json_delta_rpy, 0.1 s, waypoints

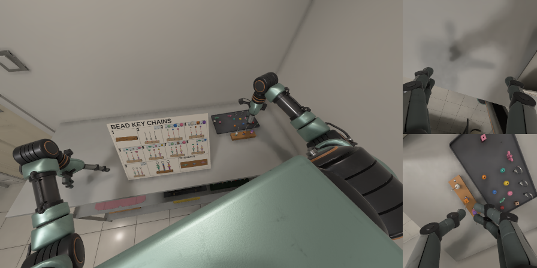R 437 -477 932, 0 0 -100, 69 -72 1, 14, tips 0 -16 146, 12 15 147, -12 14 147. L 521 340 876, 0 0 -100, 0 -100 0, 126, tips 0 75 145, 12 -74 147, -12 -74 147. Base. Camera 117 -33 1486, 52 -26 -81, -44 -90 0

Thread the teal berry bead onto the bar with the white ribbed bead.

{"right": {"position": {"x": 103.5, "y": -14.6, "z": -45.9}, "rotation": {"roll": 0.3, "pitch": 0.3, "yaw": -40.4}, "thumb": {"thumb_x": 0.0, "thumb_y": -0.6, "thumb_z": 0.1}, "index": {"index_x": 0.0, "index_y": -0.2, "index_z": 0.0}, "middle": {"middle_x": 0.0, "middle_y": 0.3, "middle_z": 0.1}}, "left": {"position": {"x": 0.6, "y": -0.4, "z": -0.1}}, "base": {"forward": -0.2, "left": -0.7, "turn_left": 0.0}}
